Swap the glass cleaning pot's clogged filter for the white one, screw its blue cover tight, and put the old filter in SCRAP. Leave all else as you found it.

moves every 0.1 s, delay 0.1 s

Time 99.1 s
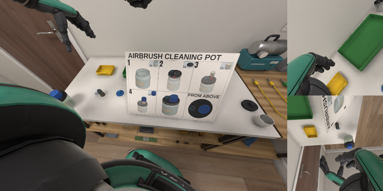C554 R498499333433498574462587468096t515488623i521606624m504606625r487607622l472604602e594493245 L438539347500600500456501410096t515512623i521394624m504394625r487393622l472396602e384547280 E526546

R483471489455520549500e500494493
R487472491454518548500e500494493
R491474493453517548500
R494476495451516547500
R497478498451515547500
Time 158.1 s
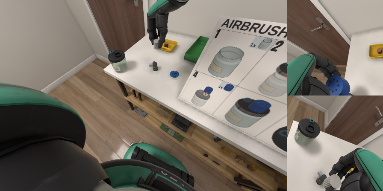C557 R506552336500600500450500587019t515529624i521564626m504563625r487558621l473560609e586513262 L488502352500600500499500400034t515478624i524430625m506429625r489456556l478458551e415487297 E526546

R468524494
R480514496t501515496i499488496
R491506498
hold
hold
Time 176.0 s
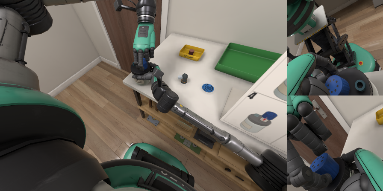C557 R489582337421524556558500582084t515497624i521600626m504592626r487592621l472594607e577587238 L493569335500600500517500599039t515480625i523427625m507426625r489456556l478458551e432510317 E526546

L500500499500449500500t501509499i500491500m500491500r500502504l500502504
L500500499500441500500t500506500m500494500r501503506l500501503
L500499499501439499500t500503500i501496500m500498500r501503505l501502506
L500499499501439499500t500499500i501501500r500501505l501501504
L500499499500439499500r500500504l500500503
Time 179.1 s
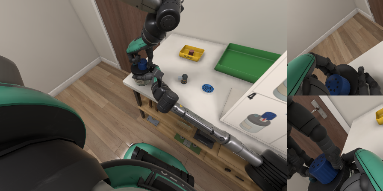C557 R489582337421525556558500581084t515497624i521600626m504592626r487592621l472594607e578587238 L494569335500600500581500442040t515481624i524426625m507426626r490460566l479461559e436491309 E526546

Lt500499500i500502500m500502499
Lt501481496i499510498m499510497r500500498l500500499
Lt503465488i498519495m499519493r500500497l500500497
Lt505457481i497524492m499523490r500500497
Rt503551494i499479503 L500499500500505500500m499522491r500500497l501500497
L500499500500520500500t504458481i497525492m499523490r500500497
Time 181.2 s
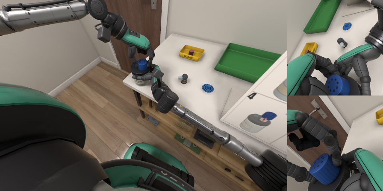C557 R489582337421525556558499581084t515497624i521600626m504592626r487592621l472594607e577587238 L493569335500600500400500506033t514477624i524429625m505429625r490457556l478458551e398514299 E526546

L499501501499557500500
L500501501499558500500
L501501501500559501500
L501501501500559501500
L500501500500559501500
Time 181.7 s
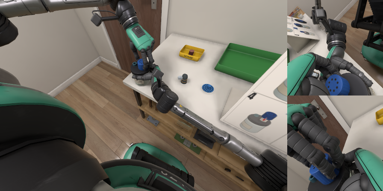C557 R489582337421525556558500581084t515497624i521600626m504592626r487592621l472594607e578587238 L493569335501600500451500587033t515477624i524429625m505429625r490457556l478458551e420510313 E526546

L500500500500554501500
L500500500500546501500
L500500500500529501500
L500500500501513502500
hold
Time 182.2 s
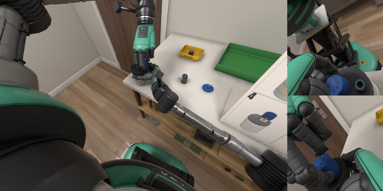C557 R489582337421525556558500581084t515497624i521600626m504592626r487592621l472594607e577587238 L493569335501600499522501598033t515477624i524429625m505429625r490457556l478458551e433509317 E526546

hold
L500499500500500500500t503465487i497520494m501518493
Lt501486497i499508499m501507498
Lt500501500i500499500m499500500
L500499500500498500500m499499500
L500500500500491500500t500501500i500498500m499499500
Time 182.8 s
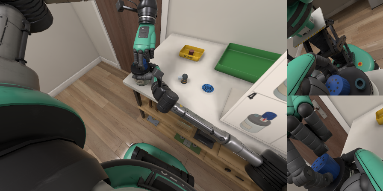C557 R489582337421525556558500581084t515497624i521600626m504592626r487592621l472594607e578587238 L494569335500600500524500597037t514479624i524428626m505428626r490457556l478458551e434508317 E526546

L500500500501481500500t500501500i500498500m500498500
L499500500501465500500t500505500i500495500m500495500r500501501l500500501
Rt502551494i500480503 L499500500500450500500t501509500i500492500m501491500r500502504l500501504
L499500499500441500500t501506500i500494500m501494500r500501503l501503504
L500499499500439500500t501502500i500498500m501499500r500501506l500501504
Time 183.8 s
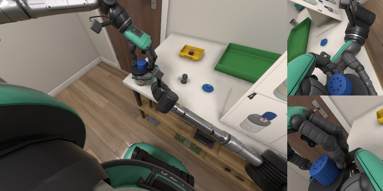C557 R488582337421524556557499582084t514497624i522600626m504591626r487592621l472594607e578587238 L494569336499600500402499520049t506485623i524420626m506421626r490459564l478461558e398514299 E526546

L501498498501450499500r500501501
L501499500501452500500t500500499r500501501l500501501e489505489
L501499500501453500500t498500500
Rt504552494i499482503r500498501 L501499500501453500500
L500499500501452500500t499500500
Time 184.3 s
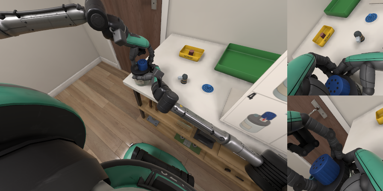C557 R489582337421524556558500582084t515496624i521600626m504591626r487592621l472594607e578587238 L493570335500600499416500445050t516485624i524420626m506421626r490460566l478461560e393516294 E526546

Rr500496501 L500499501501450501500e527467515
Rr501494500 L500499501501447501500
L500499501501443501500
L500500501501440501500
L500499501500439502500e565472522
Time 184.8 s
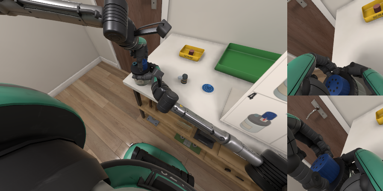C557 R489582337421525556558500581084t515497624i521600626m504591626r488591622l472594607e578587238 L493569335501600499491500400050t515485624i524420626m506421626r490460566l478461560e408499301 E526546

Rr500496500 L500499500500441502500e558491522
L500500499500446501500
L500501499500457501500
L501499499500475501500
hold
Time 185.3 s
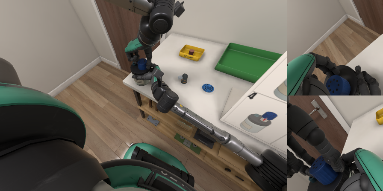C557 R489582337421525556558500582084t516497624i521600626m504591626r487592622l472594607e578587238 L493569335501600500580500440050t515485624i524420626m506421626r490460566l478461560e435492309 E526546

L500499500
hold
hold
Lt500499500i500502500m500502500
Lt500495500i500505500m500506500
Li500505500
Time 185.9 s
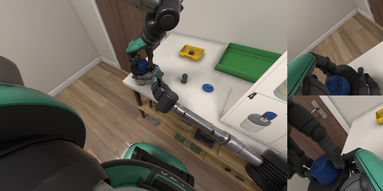C557 R489582337421525556558500582084t515497624i521599626m504591626r487592622l472594607e578587238 L493569335500600500581500442046t515484624i524423626m506423626r490460566l478461560e435492310 E526546

Lt500495500i500506500m501506500
Lt500496500i500506500m501506500
Lt499496500i500506500m500501500
Lt500498500i499502500m500502499
Lt501480495i498510497m499511496r500500498l501499498
Lt503466489i498517495m499518493r500500497
Lr500500497l501500497
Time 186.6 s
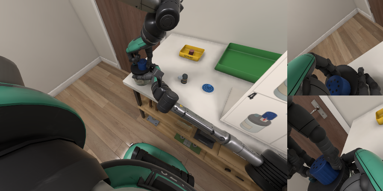C557 R489582337421525556558500582084t515497624i521599626m504591626r487592622l472594607e578587238 L493569335500600500581500442035t515479624i524430625m506429625r490460565l479461559e435492310 E526546

Li498517495m500517494r500500497l501500497
L500500499500512500500t503468489r500500497e491503500
L500500499500529500500r500500497l500500498
L499500499500545500500r500500497l500500498
L499500499500554500500t503465487i497519494m500519493l500500498
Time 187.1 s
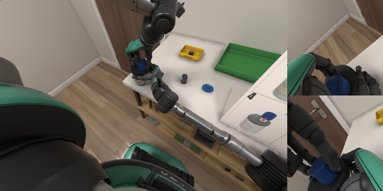C557 R489582337421525556558500581084t516497624i521599626m504591626r487592622l472594607e577587238 L493569335500600500570500428033t516478624i524430625m506429625r490460561l479461555e431493309 E526546

L499500499499558500500t503461484i497522493m499521492r500499498l500499498e441524484
L500500499499559500500t504457481i497524492m499523490l500499498
L499500499500558500500t504456481r499499498
L499501498500557499500r499499499l500499499
L499501498500555499500
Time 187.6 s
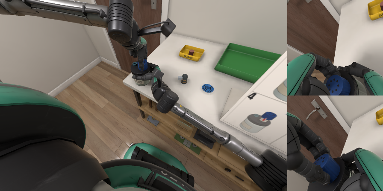C557 R489582337421525556558499581084t515497624i521599626m504591626r487592622l472594607e578587238 L493569335499600500469500405033t516477624i524430625m505430625r490459557l479459552e399509298 E526546

L500501499500552499500r500498499l500499499
L499501500499549499500
L499501500499548499500
L499501500499547499500e503505505
Rt503552493i500484502r500496500 L499501500499548500500
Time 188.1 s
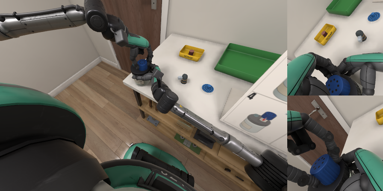C557 R489582337421525556558499581083t515497624i521599626m504591626r487592622l472594607e577587238 L493569335499600500410500457033t516477624i524430625m505429625r490457556l478458551e393517294 E526546

L499501500499550500500
L499501501499552500500
L499501501499555500500
L499501501499554500500
L500501500499546500500
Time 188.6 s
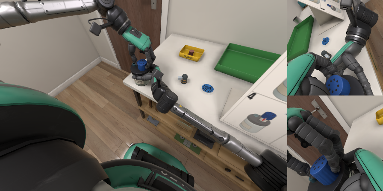C557 R489582337421525556558499581084t515497624i521600626m504591626r487592622l472594607e577587238 L493569335500600501415500552033t516477624i524430625m505429625r490457556l478458551e407512306 E526546

L500501500499535501500
L500501500499525501500
L500501500499519501500
L500501500499516501500
L500500500500515501500
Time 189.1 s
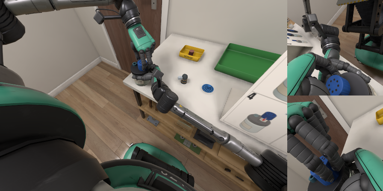C557 R489582337421525556558499581084t515497624i521600626m504591626r487592622l472594607e577587238 L493569335501600500449500586033t516477624i524430625m505430625r490457556l478458551e417510312 E526546

L500500500500515501500t503457481m500523491
L499501500500514500500
L499500500500510500500
L499500500500507501500
L500500500500506501500
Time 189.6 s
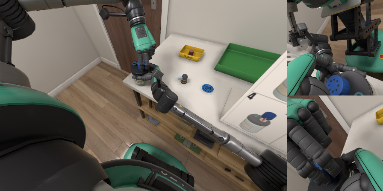C557 R489582337421525557558499581084t515497624i521600626m504591626r487592622l472594607e577587238 L493569335501600500471500596033t516478624i524430625m505430625r490457556l478458551e422510314 E526546

L500501500500506500500
L500501500500506500500
L499500500500505500500
L499500500500505500500
L499500500500506500500t501456481
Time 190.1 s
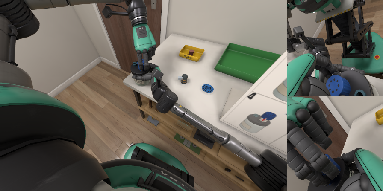C557 R489582337421525557558499581084t515497624i521600626m504591626r487592622l472594607e577587238 L493570335500600500480500598033t517478624i524430625m505430625r490457556l478458551e425510315 E526546

L500500500500506501500
L500500500500506501500
L500500500500506500500
L500500500500505500500
L499500500500505500500
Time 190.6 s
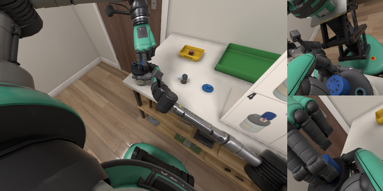C557 R489582337421525557558500581084t515497624i521600626m504591626r487592622l472594607e577587238 L493570335500600500489500599033t516478624i524430625m505430625r490457556l478458551e427510315 E526546

L499500500500506500500
L500500500500506500500
R500500500500500500500 L500500500500499500500
Lt499456480m500522491
hold
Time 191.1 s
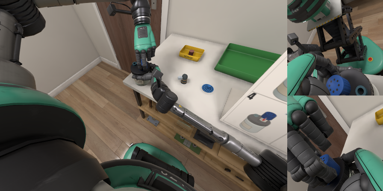C557 R489582337422524557559499581084t516497624i521600626m504591626r487592622l472594607e577587238 L493569335500600499494501600033t517478624i524430625m505430625r490457556l478458551e428509316 E526546

hold
hold
L500500500500503500500
L500500500500505500500
L500500500500506500500
L500500500500506500500
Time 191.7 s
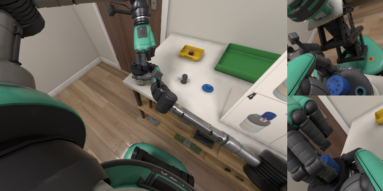C557 R489582337422524558559499581084t516497624i521600626m504591626r487592622l472594607e577587238 L493569335500600499495501600033t517478624i524430625m505430625r490457556l478458551e428510316 E526546

Rt501552493r500497500 L500500500500505500500
R500500500500500500500 L500500500500498500500t497456480
hold
hold
hold
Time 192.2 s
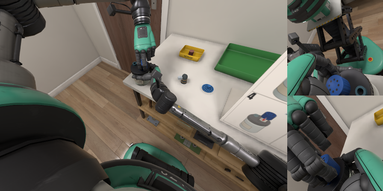C557 R489582337423524558560499580084t516497624i521600626m504591626r487592622l472594607e576588238 L493570335501600499496501600033t516477624i523430625m505430626r490457556l478458551e428510316 E526546

hold
R500499500t500527501i500492502m500493500r500498500 L500499500t497476493i499513497m501512496
Rt499500500i500501500m500499500r500499500 Lt499500500i500501500m500501500
Rt500499500m500501500r500501500l500501500 Lt500501500i500499500m500499500
Rt500499500i500502499m500501500r500502500l500502500 Lt500501500i500498500m500499500
Rt500499501m500502500r500503500l500503499 Lt499501500i500498500m500498500
Rt500499501m500503500r500503500 L500499500t499502500i500498500m500498500
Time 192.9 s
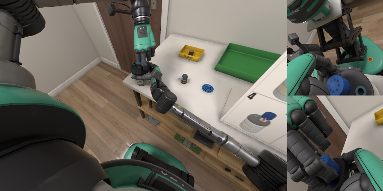C557 R489582337422524558560499580089t515494624i521601626m504593626r487594622l472596607e576587238 L493569335501600499496501600038t517480625i524427626m505428626r490457556l478458551e428509316 E526546

Rt501496499i500502500m500510500r500509500l500505497 L500496500t499508499i500493499m500492499r500500503l500501503
Rt501497499i500503500m500511500l500507496 L500493499t499511499i500488499m501488499r500501504
Rt501497499m500507499r500507500l500507496 L500489499t499514500i500484500m501485500r500503505l501502506
R501499499l499505497 L500486500t499511500i500487500m501487500r500502505
R505497496t499500500 L500484500i500494500m501493500r500501505l500500503
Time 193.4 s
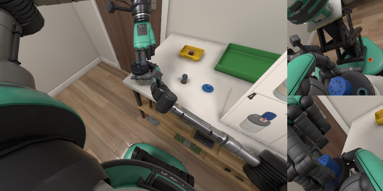C557 R489582337422524558559499580096t516488623i521604625m504605625r487604622l473601604e577587238 L493566335500600499497501600067t516494624i524411625m506412626r490460561l478460556e428508315 E526546

R510494492 L500483500i500499500r500499503l500500502
R515491488 L500479500r500500502l500500502
R518487485t500501500e520494490 L501475500
R521484484e524491490 L501472499r500500501
R523479483 L501470499
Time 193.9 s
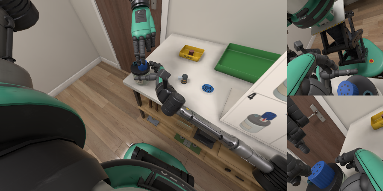C557 R494579333422524558559499580096t515489623i521603625m504605625r487605622l472600604e582586234 L493557335501600499497501600075t515498624i524408625m506408625r490460565l478461559e428505314 E526546

R524472482 L500469500501500501500
R524466481 L500468500
R520467484e523483495 L500474500
R514474488 L500481500
R507486494 L500490500
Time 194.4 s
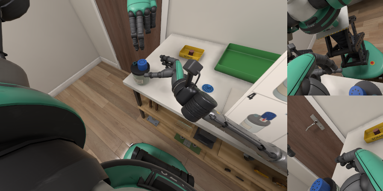C557 R506565324422524558560499580096t515489623i521603625m504605625r487605622l472600604e595580230 L493542335500600500497500600075t515499624i524408625m506408625r490460566l478460559e430500313 E526546

hold
hold
hold
R500499500
hold
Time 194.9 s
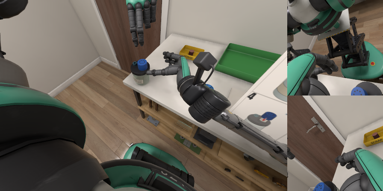C557 R508562322422525558559499580096t515489623i521603625m504605625r487605622l472600604e597578229 L493539335500600500497500600075t515499624i524408625m506408625r490460566l478460559e430499312 E526546

hold
hold
hold
hold
hold
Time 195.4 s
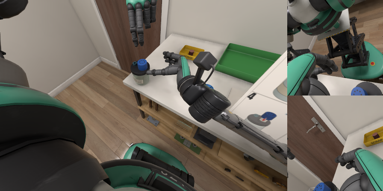C557 R508561322422524558559499580096t515489623i521603625m504605625r487605622l472601604e597578229 L493539335500600500497500600075t515499624i524408625m506408625r490460566l478460559e430499312 E526546

done
